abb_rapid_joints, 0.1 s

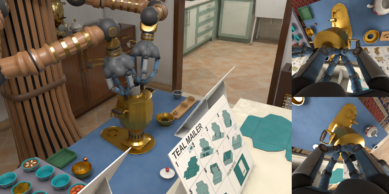R joints 42 70 -81 109 80 -91 -12, 640 -75 1010, 0 26 -97, 23 94 25, 12, tips 0 -15 179, 17 0 179, 0 17 179, -16 0 179. L joints 41 78 -87 109 85 -82 14, 641 58 1010, 1 -26 -97, -59 78 -21, 11, tips 0 15 178, 15 0 179, 0 -16 179, -15 0 178. Torso joints 358. Base. Camera 1306 -900 1504, -50 74 -45, 83 55 -2
T_ROB_R: MoveAbsJ [41.6,70.0,-80.8,109.5,79.8,-91.3,-11.6], vmax, fine, tool0;
T_ROB_R: g_MoveTo 12.0;
T_ROB_R: Set_thumb [0.0,-15.0,178.6];
T_ROB_R: Set_index [16.6,-0.4,179.0];
T_ROB_R: Set_middle [0.2,16.6,179.1];
T_ROB_R: Set_ring [-16.2,0.4,179.2];
T_ROB_L: MoveAbsJ [40.7,78.0,-87.4,109.1,84.6,-82.2,13.9], vmax, fine, tool0;
T_ROB_L: g_MoveTo 11.3;
T_ROB_L: Set_thumb [0.0,15.2,178.4];
T_ROB_L: Set_index [15.5,0.1,178.8];
T_ROB_L: Set_middle [-0.3,-15.6,178.6];
T_ROB_L: Set_ring [-15.1,0.4,178.4];
Set_torso [357.8];
Set_base [0.0,0.0,0.0];

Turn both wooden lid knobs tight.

T_ROB_R: MoveAbsJ [41.3,68.6,-80.0,109.0,79.1,-92.3,6.5], vmax, fine, tool0;
T_ROB_R: g_MoveTo 13.1;
T_ROB_R: Set_thumb [0.0,-16.4,179.5];
T_ROB_R: Set_index [16.5,-0.4,179.0];
T_ROB_R: Set_middle [0.3,16.5,179.1];
T_ROB_R: Set_ring [-16.0,0.0,179.3];
T_ROB_L: MoveAbsJ [40.6,79.0,-88.6,108.7,85.4,-80.9,-4.8], vmax, fine, tool0;
T_ROB_L: g_MoveTo 12.6;
T_ROB_L: Set_thumb [0.0,16.1,178.6];
T_ROB_L: Set_index [16.0,0.2,179.2];
T_ROB_L: Set_middle [-0.3,-16.6,179.2];
T_ROB_L: Set_ring [-16.2,0.3,179.2];
Set_torso [356.5];
Set_base [-0.1,0.0,0.0];
